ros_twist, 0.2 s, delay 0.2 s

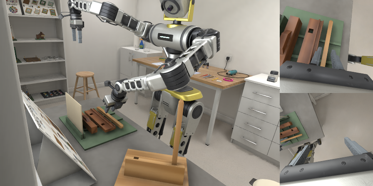R 422 -476 389, 0 0 -100, 0 -100 0, 110. L 386 -69 73, 5 -58 -81, -100 -9 0, 30. Base. Camera 774 778 525, -53 -77 -35, -84 54 5

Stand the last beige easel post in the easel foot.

right_twist: {linear: {x: 0.000, y: 0.000, z: 0.000}, angular: {x: 0.00, y: 0.00, z: 0.00}}
right_gripper: {position: 0.110}
left_twist: {linear: {x: 0.003, y: -0.011, z: -0.051}, angular: {x: 0.02, y: 0.01, z: 0.00}}
left_gripper: {position: 0.030}
cmd_vel: {linear: {x: 0.000, y: 0.000}, angular: {z: 0.00}}
